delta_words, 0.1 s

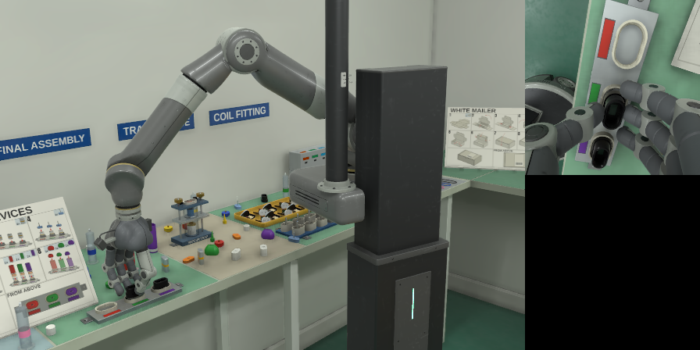R -333 584 1262, -2 100 2, -81 -3 59, 19, tips 0 -21 176, 30 17 177, 0 21 179, -30 17 177. Base. Camera 1434, -1 24 97, 100 3 0

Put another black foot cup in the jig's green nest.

R left 1 down 6 away 1 close 15t500501499i500501500m500495498r500501500
